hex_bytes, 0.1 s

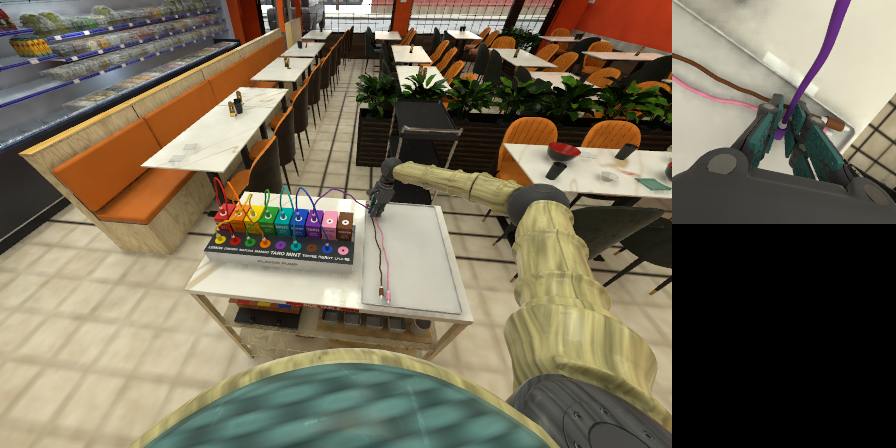R 179 742 794, -18 98 -3, -19 0 98, 14. Base. Head -11 46. Camera 1683, 0 72 70, 100 0 0

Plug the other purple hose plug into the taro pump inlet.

8537E67437F67E6847FFF800800800800800
